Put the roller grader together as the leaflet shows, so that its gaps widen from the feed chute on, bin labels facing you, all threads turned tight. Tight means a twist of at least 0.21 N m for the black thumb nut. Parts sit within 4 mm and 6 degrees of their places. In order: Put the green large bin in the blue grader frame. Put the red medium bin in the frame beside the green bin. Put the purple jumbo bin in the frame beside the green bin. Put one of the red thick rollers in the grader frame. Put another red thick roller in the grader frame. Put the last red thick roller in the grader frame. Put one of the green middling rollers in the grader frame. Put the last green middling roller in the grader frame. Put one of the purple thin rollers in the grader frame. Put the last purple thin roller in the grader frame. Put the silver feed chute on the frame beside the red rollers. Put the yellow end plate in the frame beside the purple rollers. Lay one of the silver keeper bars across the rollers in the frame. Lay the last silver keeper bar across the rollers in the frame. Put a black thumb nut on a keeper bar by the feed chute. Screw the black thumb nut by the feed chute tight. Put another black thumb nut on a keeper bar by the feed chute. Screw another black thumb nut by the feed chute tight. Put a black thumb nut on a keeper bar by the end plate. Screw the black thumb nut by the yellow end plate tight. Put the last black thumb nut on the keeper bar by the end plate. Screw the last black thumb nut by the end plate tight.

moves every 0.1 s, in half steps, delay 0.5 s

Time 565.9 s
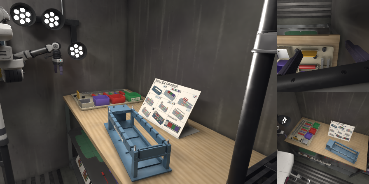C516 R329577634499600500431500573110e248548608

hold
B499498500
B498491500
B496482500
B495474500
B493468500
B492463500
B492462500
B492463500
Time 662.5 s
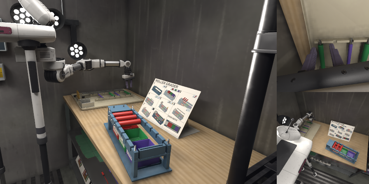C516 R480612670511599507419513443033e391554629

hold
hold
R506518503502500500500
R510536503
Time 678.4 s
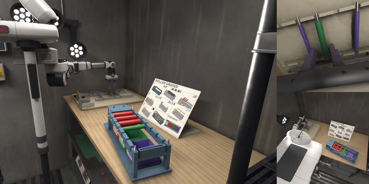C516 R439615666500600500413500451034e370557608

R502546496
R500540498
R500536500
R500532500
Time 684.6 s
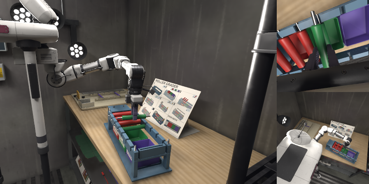C516 R498599451499600501530501405021e463536530

hold
hold
R502510502502498500500
R504520502
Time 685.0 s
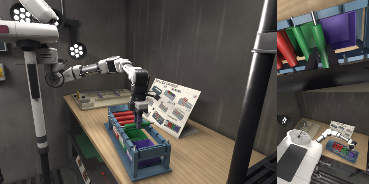C516 R501600439500600500537500407021e464538521

R504526502
R504522500
R502520500
R500518500
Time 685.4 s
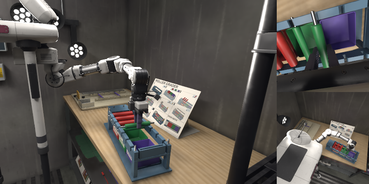C516 R501600439500600500537500407021e464538521

R500518500
R500518500
R500518500
R500516500
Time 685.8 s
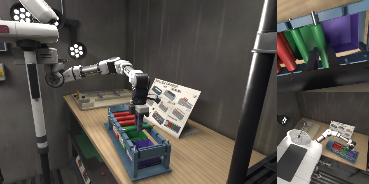C516 R502605440500600501537501407021e465540521

R500510500
hold
hold
hold
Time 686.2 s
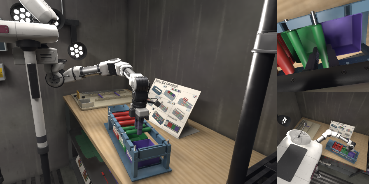C516 R502609439500600501537501407021e465542521

hold
R498500500
hold
hold
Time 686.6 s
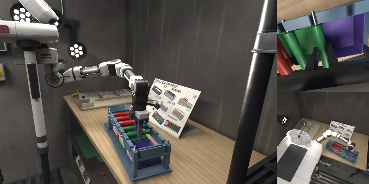C516 R502611440500600501537501407021e465543521

hold
R498500500500500500510
hold
hold
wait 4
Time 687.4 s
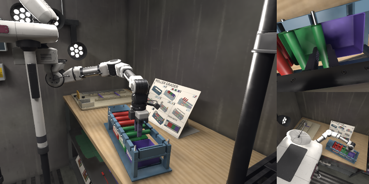C516 R502611439501600501537501407021e465543521

hold
R500480502
R500444504
R494426518500502500494
R484438539500506500500
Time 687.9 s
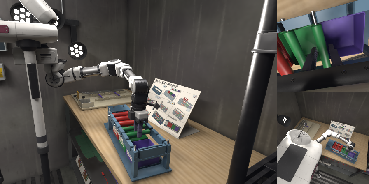C516 R502611439501600501537501407031e465543521

R474462562500512500500
R466478583500518500500
R459486597500520500500
R456488602502520500500e468492606
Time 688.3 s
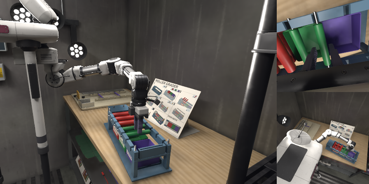C516 R501602441501600501537501407031e464538523

R456490604502520500500e460492603
R456490604500520502500e453494602
R456488606500520502500e445494599
R458488607502520500500e439498599
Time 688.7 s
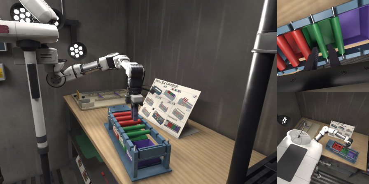C516 R495596457501600500526500404025e460533540

R458490607502520500500
R456490604500520502500
R456488604500520502500
R456488606502520500500
